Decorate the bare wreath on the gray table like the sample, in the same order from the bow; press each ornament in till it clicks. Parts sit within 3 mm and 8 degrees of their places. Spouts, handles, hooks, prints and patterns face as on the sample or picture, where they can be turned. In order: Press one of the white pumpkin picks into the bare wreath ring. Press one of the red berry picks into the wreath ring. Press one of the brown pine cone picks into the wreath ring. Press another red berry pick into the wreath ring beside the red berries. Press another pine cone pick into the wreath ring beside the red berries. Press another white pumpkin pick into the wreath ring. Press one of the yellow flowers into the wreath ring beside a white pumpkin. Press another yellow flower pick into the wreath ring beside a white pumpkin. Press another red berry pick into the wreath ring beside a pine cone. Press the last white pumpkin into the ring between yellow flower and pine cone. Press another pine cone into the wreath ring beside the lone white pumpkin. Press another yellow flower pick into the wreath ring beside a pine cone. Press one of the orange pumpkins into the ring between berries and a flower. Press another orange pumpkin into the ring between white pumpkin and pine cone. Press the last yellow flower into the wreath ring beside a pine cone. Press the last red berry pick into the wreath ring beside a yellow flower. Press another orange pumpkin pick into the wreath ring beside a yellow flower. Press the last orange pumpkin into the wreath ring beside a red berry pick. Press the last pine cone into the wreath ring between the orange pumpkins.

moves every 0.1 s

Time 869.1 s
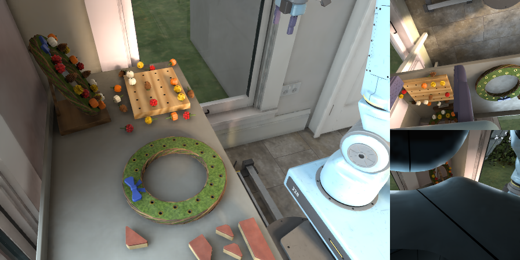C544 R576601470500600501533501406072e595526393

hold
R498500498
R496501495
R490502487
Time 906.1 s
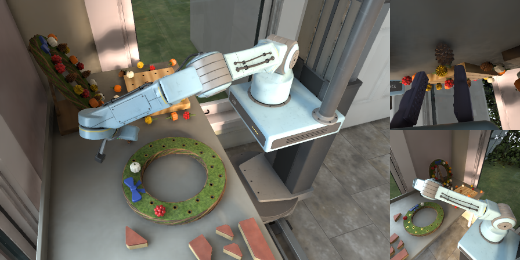C544 R440670424511579560402499518036e510598405

hold
hold
R500507505500501499500
R500514509500502499500
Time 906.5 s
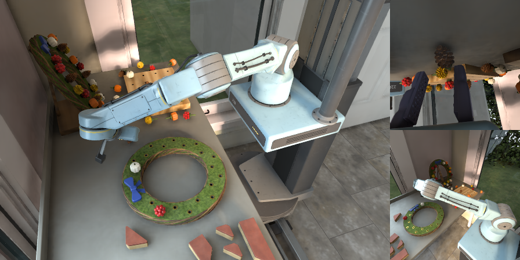C544 R440671425511579560402500519036e509599405

R500517511
R501513510
R502511508
R502509506
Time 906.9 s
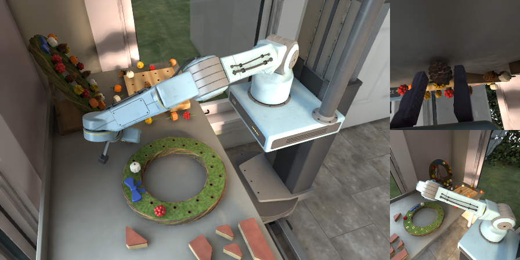C544 R440677429512579560402500520036e508601405

R502505503
R502501501
hold
R501500499
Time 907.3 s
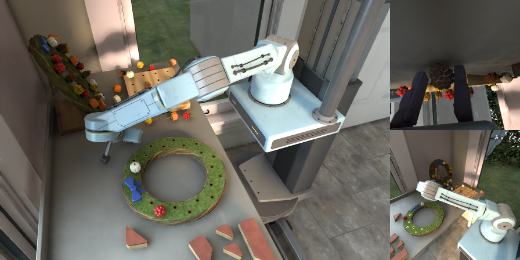C544 R441678430512579560402500520036e508601405

R500500500500500500464
R500500500
hold
hold
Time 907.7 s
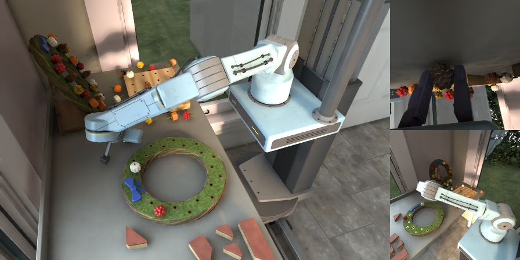C544 R441678430512579560402500520027e508601405

hold
hold
hold
hold
R500496500
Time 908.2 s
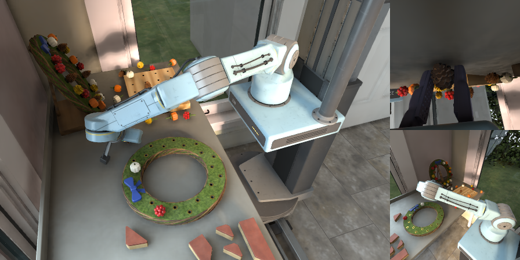C544 R441678430512579560402500520026e508601405

R501491500499500500500
R506485498493499499500
R511480496487497499500
R517481494481496499500
